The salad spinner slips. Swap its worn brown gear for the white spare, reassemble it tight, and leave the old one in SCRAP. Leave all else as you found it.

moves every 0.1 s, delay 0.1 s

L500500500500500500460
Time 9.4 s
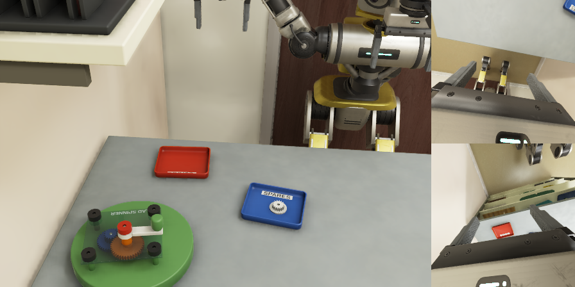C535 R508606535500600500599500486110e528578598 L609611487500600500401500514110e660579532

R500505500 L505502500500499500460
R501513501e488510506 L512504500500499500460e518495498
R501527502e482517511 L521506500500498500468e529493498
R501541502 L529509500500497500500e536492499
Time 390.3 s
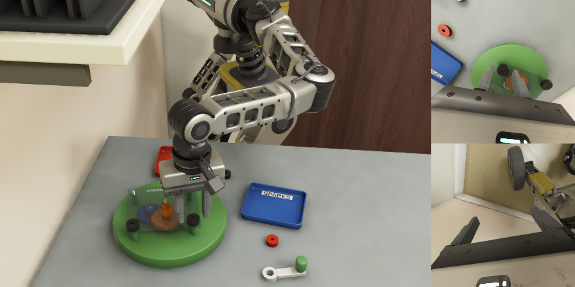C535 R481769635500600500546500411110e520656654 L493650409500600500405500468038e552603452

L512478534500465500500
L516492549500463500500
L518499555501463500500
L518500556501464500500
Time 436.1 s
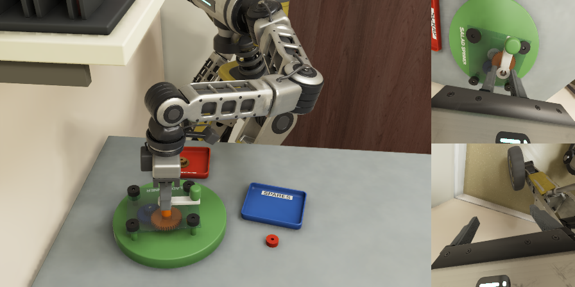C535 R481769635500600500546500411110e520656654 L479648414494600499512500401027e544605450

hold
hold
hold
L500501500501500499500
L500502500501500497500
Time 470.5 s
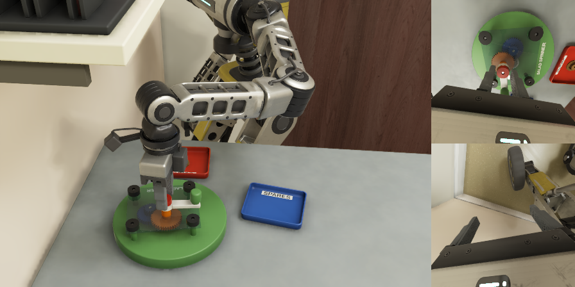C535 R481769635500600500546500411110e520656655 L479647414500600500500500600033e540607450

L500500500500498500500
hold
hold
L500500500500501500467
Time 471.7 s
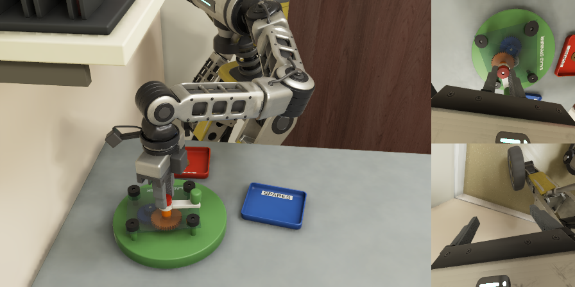C535 R481769635500600500546500411110e520656655 L479648414500600500560500580024e540606450

L500500500500556500500
L500500500500556500500
L500500500500556500500
L500500500500556500500
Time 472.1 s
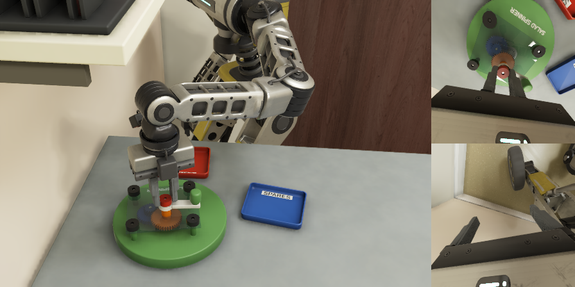C535 R481769635500600500546500411110e520656655 L480648414500600500598500518024e540606450

L500500500500556500500e501497500
L500500500500556500500
L499500500500556500500
L499500500500556500500
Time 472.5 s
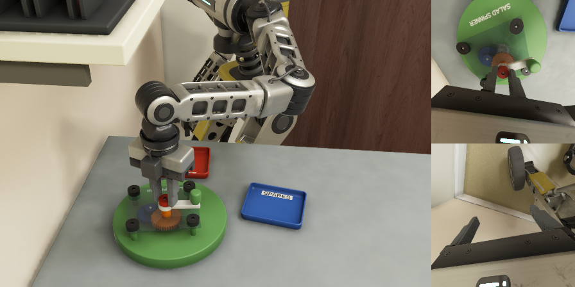C535 R481769635500600500546500411110e520656654 L480648414500600500572500430024e541605450

L499500500500556500500
L499500500500556500500
L499500500500556500500
L499501500500555500500
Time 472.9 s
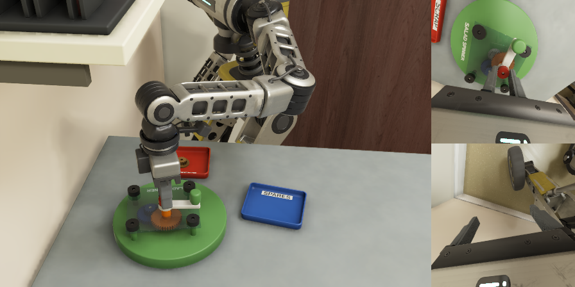C535 R481769635500600500546500411110e520656654 L480648414500600500495500400024e541605450

L499501500500553500500
L499502500500549500500
L499502500500545500500
L499503500500541500500
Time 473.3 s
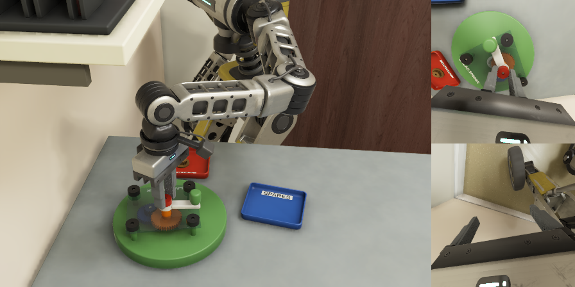C535 R481769635500600500546500411110e520656654 L480648414500600500437500423024e541605450

L499503500500537500500
L499503500500533500500
L499503500500529500500
L499503500500524500500
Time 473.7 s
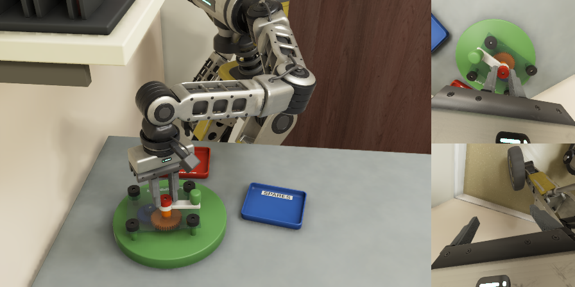C535 R481769635500600500546500411110e520656654 L480648414500600500408500461025e541605450

L500503500500516500500
hold
hold
L500500500500500500500
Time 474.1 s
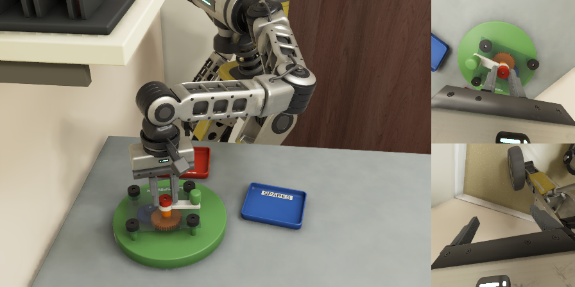C535 R481769635500600500546500411110e520656654 L480648414500600500404500473025e541605450

hold
hold
hold
L500500500500500500513
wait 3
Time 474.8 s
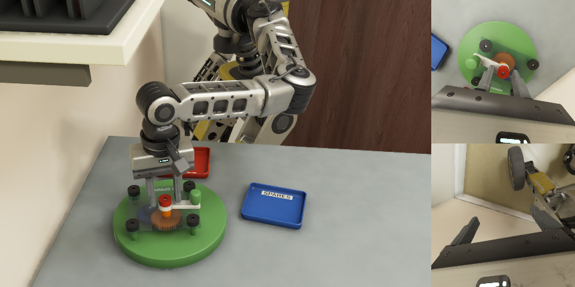C535 R481769635500600500546500411110e520656654 L480648414500600500404500473038e541605450

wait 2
L500500500500499500500
L500500500501485500500
L500500499501466500500
L500500500501456500500
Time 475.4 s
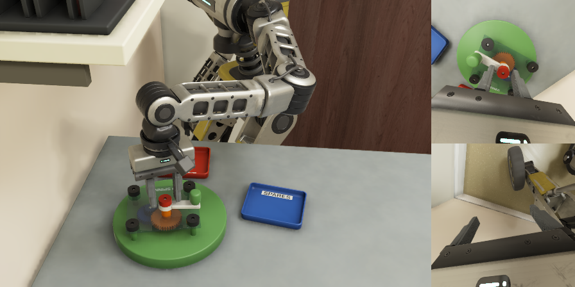C535 R481769635500600500546500411110e520656654 L480648414500600500413500450038e541605450

L500499500502454501500
L500499500502453503500
L500500500502453504500
L499500500501453505500
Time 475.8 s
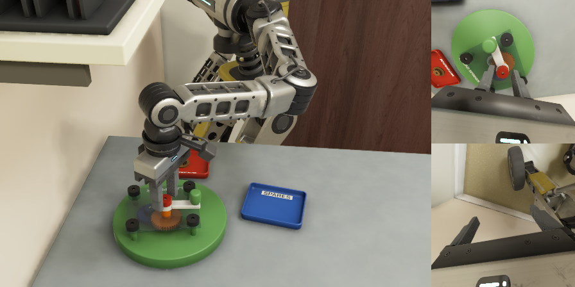C535 R481769635500600500546500411110e520656654 L479648414494600502475500403038e543605450

L499500499501453506500
L499499499500453507500
L499499499498455508500
L499499500498469505500
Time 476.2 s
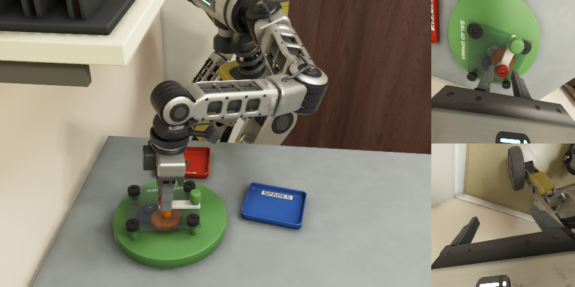C535 R481769635500600500546500411110e520656654 L479647414486599494535499406038e549605451

L500499500500488502500
hold
L500501500500500500500
hold
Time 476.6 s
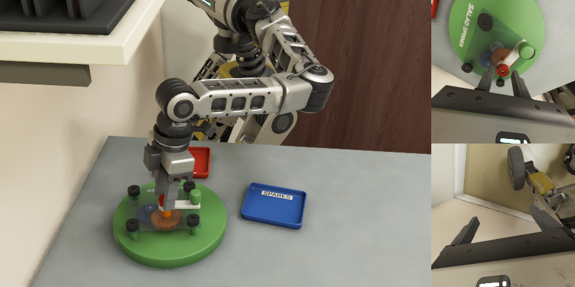C535 R481769635500600500546500411110e520656654 L479647414485598492545500411038e550604451

L500500500
L500500500500500500462
hold
L500500500
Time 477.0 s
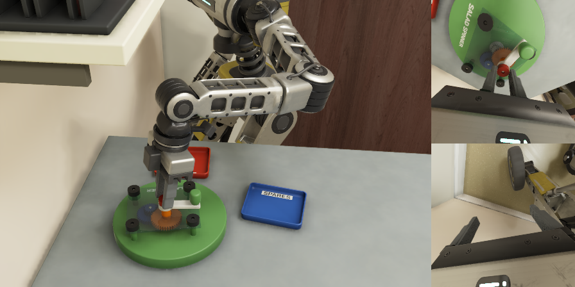C535 R481769635500600500546500411110e520656654 L479647414485598492545500411024e550604451

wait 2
L499500498
L496500496
L492500491
L488500487
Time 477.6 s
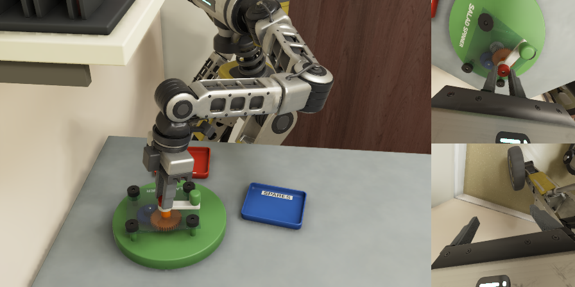C535 R481769635500600500546500411110e520656654 L478647413485599492545500411024e548605451

L483500483
L480500479
L479500478
L479500478
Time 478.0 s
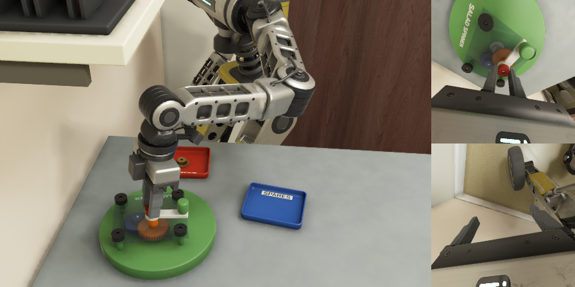C535 R481769635500600500546500411110e520656654 L470647404485599492545500411024e535607450

L481500481
L485500484
L489500489
L493500493
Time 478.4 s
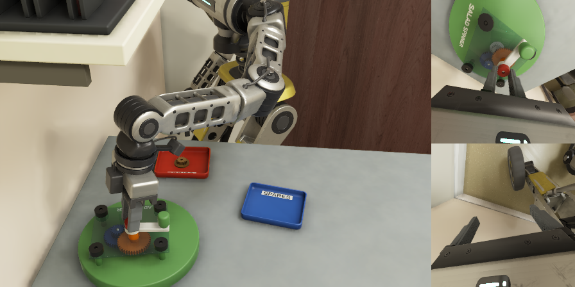C535 R481769635500600500546500411110e520656654 L464647397485599492545500411024e522605451

L496500496
hold
hold
L500500500500500500500
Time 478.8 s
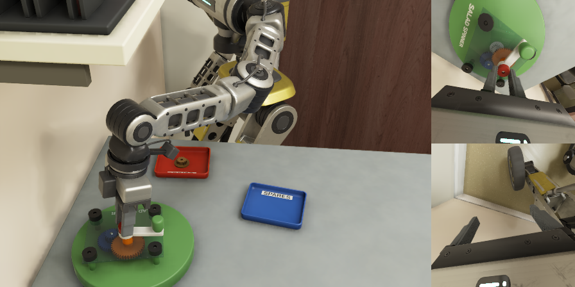C535 R481769635500600500546500411110e520656654 L463647396485599492545500411024e520605452

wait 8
L500500500500500500514
hold
hold
hold
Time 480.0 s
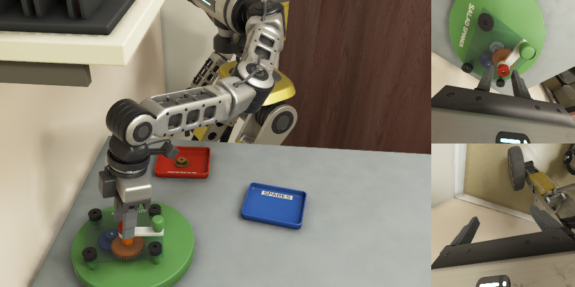C535 R481769635500600500546500411110e520656654 L463647396485599492545500411038e520605452

L500497500
L499491500
L500483503500502500500
L502475510501505499500
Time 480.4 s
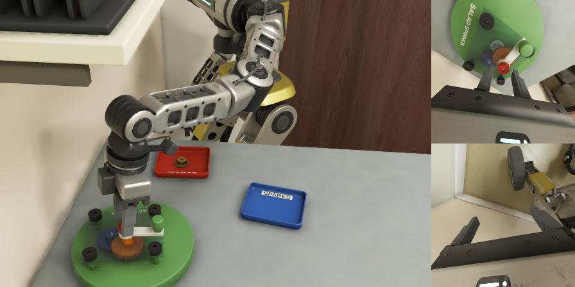C535 R481769635500600500546500411110e520656654 L462643396485599492544500410038e520603451

L504475523501510498500
L506487541502517496500
L509498553502522494500
L510501556502524493500
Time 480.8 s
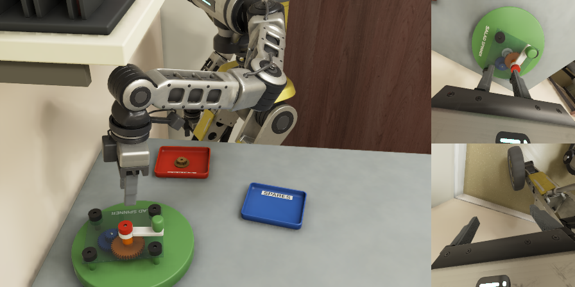C535 R481769635500600500546500411110e520656654 L465637412489599497522499402038e529604450

L510501554502524493500
L509501550501522493500
L508501540501517495500
L505501528501512496500
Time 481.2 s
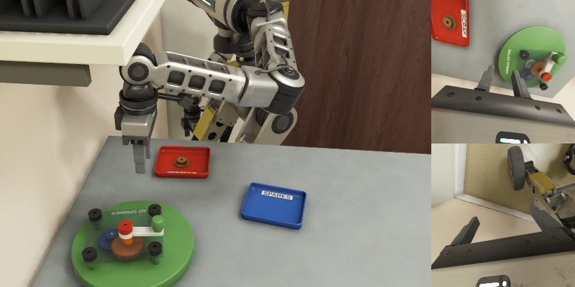C535 R481769635500600500546500411110e520656654 L469637435498600500488499401038e536605450

L503501516501507498500
L501501507501503499500
hold
L500500500500500500500
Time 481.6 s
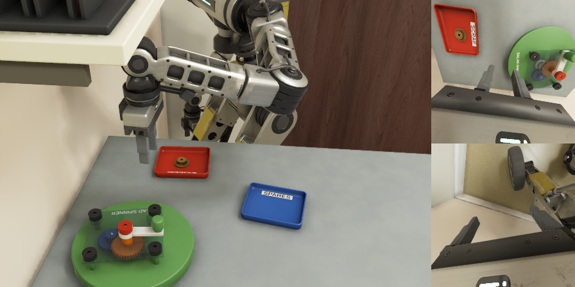C535 R481769635500600500546500411110e520656654 L470637437500600500484500401038e537605450

hold
hold
hold
hold
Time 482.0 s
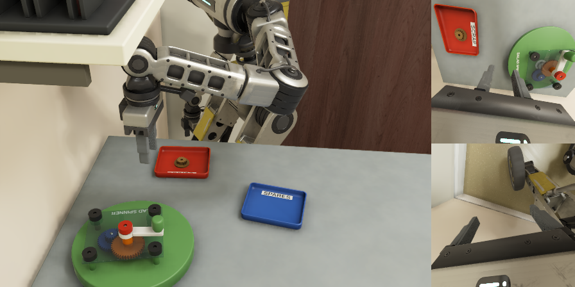C535 R481769635500600500546500411110e520656654 L470637437500600500484500401038e537605450

hold
hold
hold
hold
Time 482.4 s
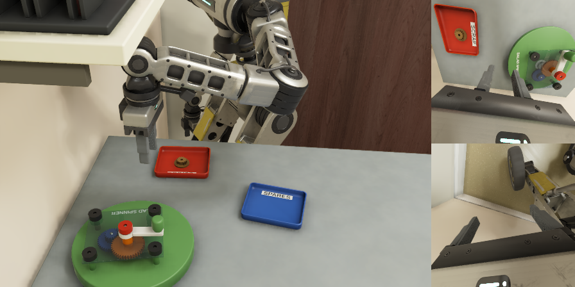C535 R481769635500600500546500411110e520656654 L470637437500600500484500401038e537605450

done
